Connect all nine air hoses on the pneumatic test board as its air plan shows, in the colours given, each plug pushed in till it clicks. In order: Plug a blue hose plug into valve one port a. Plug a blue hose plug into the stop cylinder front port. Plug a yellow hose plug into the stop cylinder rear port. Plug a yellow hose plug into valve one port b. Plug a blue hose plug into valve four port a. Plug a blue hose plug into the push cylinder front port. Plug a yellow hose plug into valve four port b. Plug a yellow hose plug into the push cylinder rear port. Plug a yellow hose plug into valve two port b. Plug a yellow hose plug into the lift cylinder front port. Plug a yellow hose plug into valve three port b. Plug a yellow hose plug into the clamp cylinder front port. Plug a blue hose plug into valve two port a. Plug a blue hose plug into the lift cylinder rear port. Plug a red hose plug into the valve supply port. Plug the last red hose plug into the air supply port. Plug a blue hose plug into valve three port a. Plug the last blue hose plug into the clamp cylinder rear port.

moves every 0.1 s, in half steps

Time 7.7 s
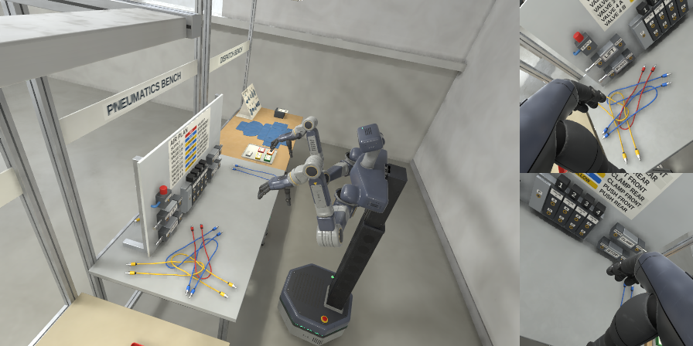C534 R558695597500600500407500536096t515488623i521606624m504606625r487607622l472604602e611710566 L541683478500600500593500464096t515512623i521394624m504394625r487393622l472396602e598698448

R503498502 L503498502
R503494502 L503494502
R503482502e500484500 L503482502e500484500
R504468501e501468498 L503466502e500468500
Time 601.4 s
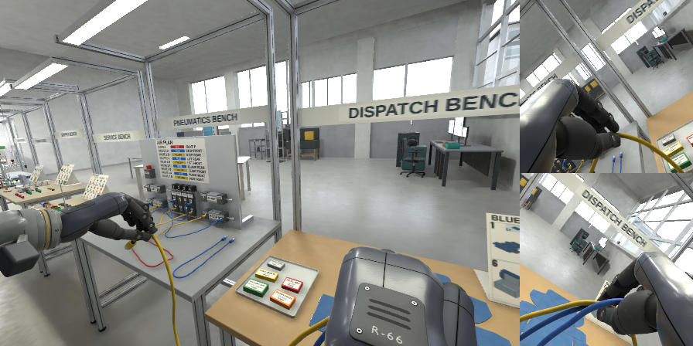C511 R522544298536575556540433563000t511542624i518554626m504557624r487550622l472551609e483597233 L437544353536574556460567438000t517460626i522445627m504445623r487451622l473449609e384596296

B503571501
B503570501
B502569500
B502567500
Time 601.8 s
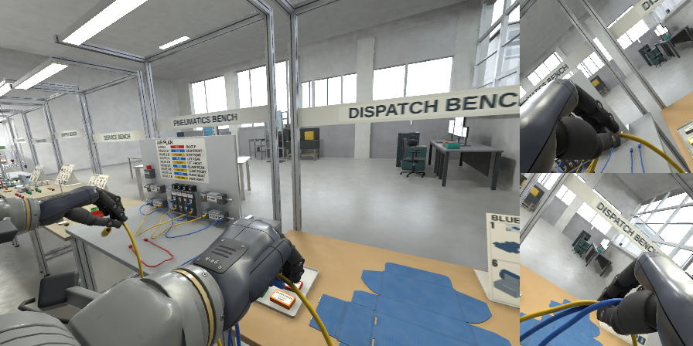C511 R496544316536575556540434563000t511542624i518554626m504557624r487550622l472551609e458597251 L412544371536574556460567438000t517460626i522445627m504445623r487451622l473449609e359596314

B502566500
B502565500
B502564500
B502562500
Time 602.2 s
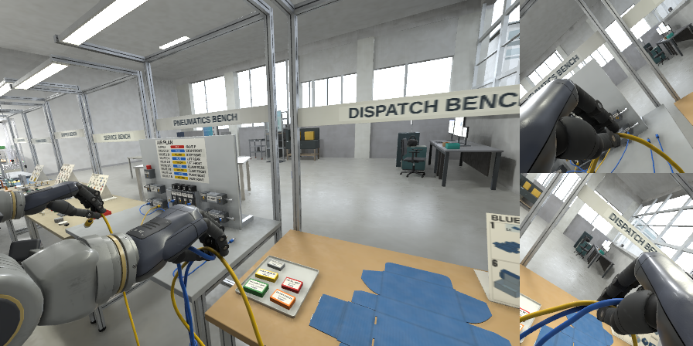C511 R473544332536575556540433563000t511542624i518554626m504557624r487550622l472551609e434597267 L388544387536574556460567438000t517460626i522445627m504445623r487451622l473449609e335596330

B502561500
B502559500
B502556500
B502554500
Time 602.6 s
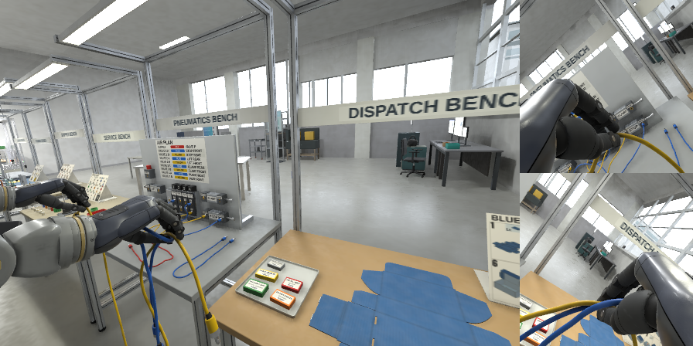C511 R451544348536575556540433563000t511542624i518554626m504557624r487550622l472551609e413597282 L366544402536574556460567438000t517460626i522445627m504445623r487451622l473449609e314596345

B502552500
B502550500
B502548500
B502545500
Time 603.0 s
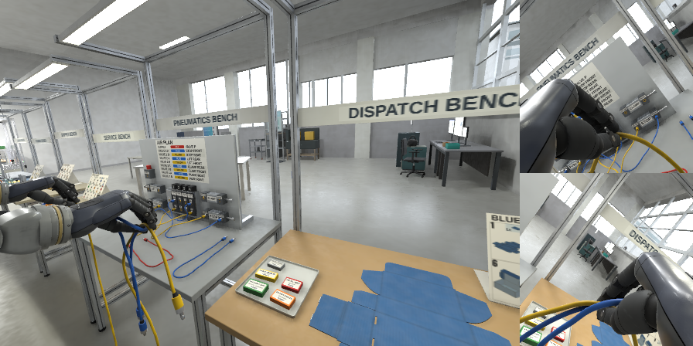C511 R433544360536575556540433563000t511542624i518554626m504557624r487550622l472551609e395597294 L348544414536574556460567438000t517460626i522445627m504445623r487451622l473449609e295596358

B501542500
B501540500
B501537500
B501534500
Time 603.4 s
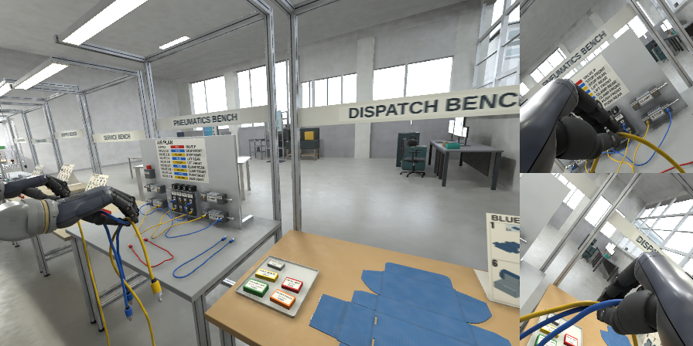C511 R418544370536575556540433563000t511542624i518554626m504557624r487550622l472551609e380597304 L334544424536574556460567438000t517460626i522445627m504445623r487451622l473449609e281596368

B501532500
B501529500
B501526500
B501523500
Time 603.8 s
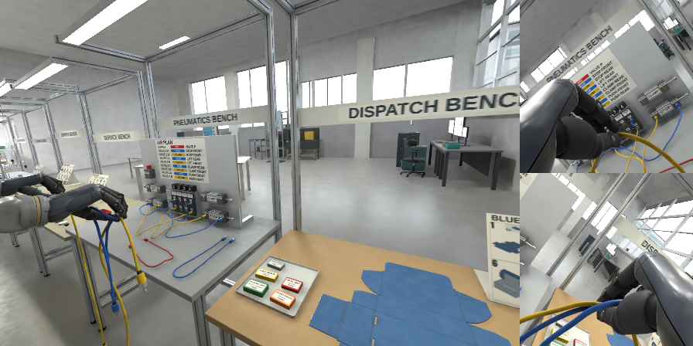C511 R409544377536575556540433563000t511542624i518554626m504557624r487550622l472551609e369597312 L324544431536574556460567438000t517460626i522445627m504445623r487451622l473449609e270596375

B501520500
B500516500
B500513500
B500510500
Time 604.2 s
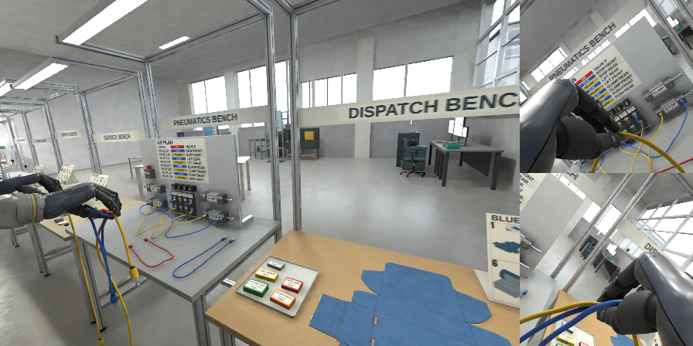C511 R402544382536575556540433563000t511542624i518554626m504557624r487550622l472551609e363597316 L317544436536574556460567438000t517460626i522445627m504445623r487451622l473449609e264596379

B501508500
hold
hold
hold
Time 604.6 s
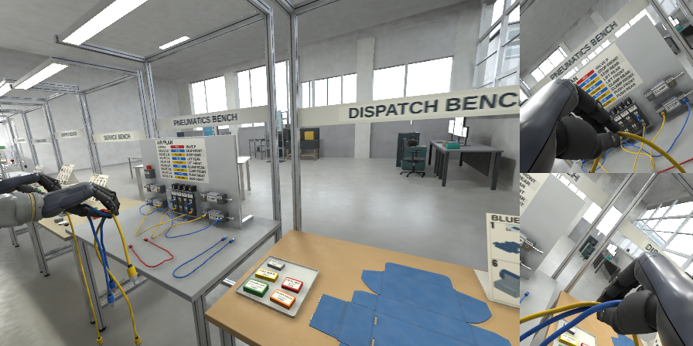C511 R400544383536575556540433563000t511542624i518554626m504557624r487550622l472551609e362597317 L315544438536574556460567438000t517460626i522445627m504445623r487451622l473449609e262596381

hold
hold
hold
hold
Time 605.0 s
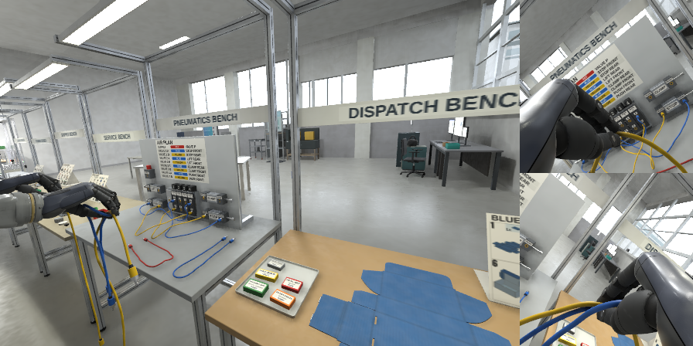C511 R400544383536575556540433563000t511542624i518554626m504557624r487550622l472551609e362597317 L315544437536574556460567438000t517460626i522445627m504445623r487451622l473449609e262596381

hold
hold
hold
hold
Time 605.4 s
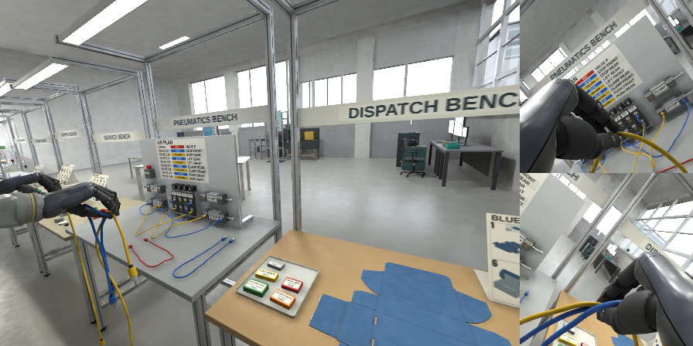C511 R400544383536575556540433563000t511542624i518554626m504557624r487550622l472551609e362597317 L315544437536574556460567438000t517460626i522445627m504445623r487451622l473449609e262596381

hold
hold
hold
hold
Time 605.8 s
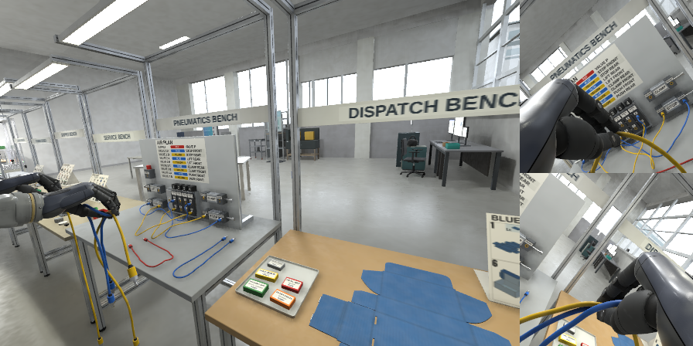C511 R400544383536575556540433563000t511542624i518554626m504557624r487550622l472551609e362597317 L315544437536574556460567438000t517460626i522445627m504445623r487451622l473449609e262596381

hold
hold
hold
hold
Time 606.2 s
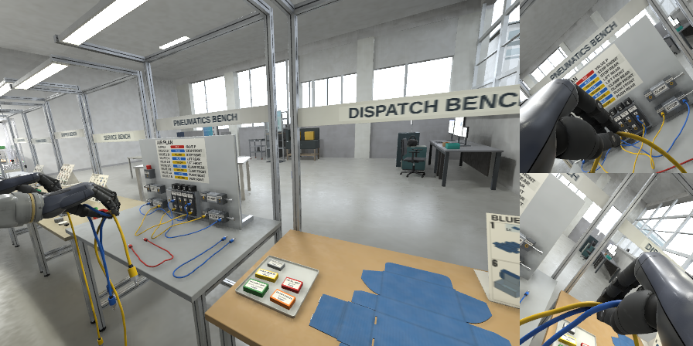C511 R400544383536575556540433563000t511542624i518554626m504557624r487550622l472551609e362597317 L315544437536574556460567438000t517460626i522445627m504445623r487451622l473449609e262596381

hold
hold
hold
hold
